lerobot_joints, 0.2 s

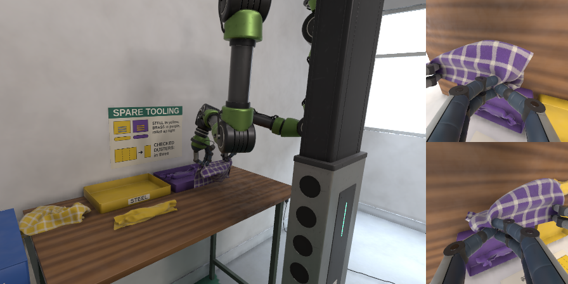R joints -20 -7 109 -22 -99 -73, 431 -96 1006, 15 35 -93, -6 94 34, 0, tips 0 -10 144, 12 1 146, -12 2 146. L joints -27 -5 107 -22 -102 -66, 429 51 1006, 15 -34 -93, 5 94 -34, 0, tips 0 5 145, 12 -7 146, -12 -6 146. Torso joints 839. Base. Camera -430 777 1344, 73 -66 -21, -66 -75 4
{"right_j1.pos": -20.2, "right_j2.pos": -7.4, "right_j3.pos": 109.2, "right_j4.pos": -22.1, "right_j5.pos": -99.2, "right_j6.pos": -72.5, "right_grip.pos": 0, "right_thumb_x.pos": 0.0, "right_thumb_y.pos": -9.8, "right_thumb_z.pos": 144.4, "right_index_x.pos": 11.5, "right_index_y.pos": 0.7, "right_index_z.pos": 145.7, "right_middle_x.pos": -11.5, "right_middle_y.pos": 1.9, "right_middle_z.pos": 145.5, "left_j1.pos": -27.2, "left_j2.pos": -5.0, "left_j3.pos": 106.7, "left_j4.pos": -22.3, "left_j5.pos": -102.0, "left_j6.pos": -65.6, "left_grip.pos": 0, "left_thumb_x.pos": 0.0, "left_thumb_y.pos": 4.8, "left_thumb_z.pos": 145.0, "left_index_x.pos": 11.5, "left_index_y.pos": -6.7, "left_index_z.pos": 146.1, "left_middle_x.pos": -11.5, "left_middle_y.pos": -6.2, "left_middle_z.pos": 145.9, "t1.pos": 839.1, "forward.pos": 0.0, "left.pos": 0.0, "turn_left.pos": 0.0}

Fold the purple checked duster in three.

{"right_j1.pos": -20.2, "right_j2.pos": -7.7, "right_j3.pos": 109.7, "right_j4.pos": -22.6, "right_j5.pos": -98.7, "right_j6.pos": -72.4, "right_grip.pos": 0, "right_thumb_x.pos": 0.0, "right_thumb_y.pos": 13.6, "right_thumb_z.pos": 131.2, "right_index_x.pos": 11.5, "right_index_y.pos": -17.4, "right_index_z.pos": 135.3, "right_middle_x.pos": -11.5, "right_middle_y.pos": -15.5, "right_middle_z.pos": 135.8, "left_j1.pos": -27.4, "left_j2.pos": -5.1, "left_j3.pos": 107.0, "left_j4.pos": -22.5, "left_j5.pos": -101.8, "left_j6.pos": -65.5, "left_grip.pos": 0, "left_thumb_x.pos": 0.0, "left_thumb_y.pos": -20.0, "left_thumb_z.pos": 130.2, "left_index_x.pos": 11.5, "left_index_y.pos": 12.5, "left_index_z.pos": 136.1, "left_middle_x.pos": -11.5, "left_middle_y.pos": 12.2, "left_middle_z.pos": 136.5, "t1.pos": 839.1, "forward.pos": 0.0, "left.pos": -0.1, "turn_left.pos": 0.0}
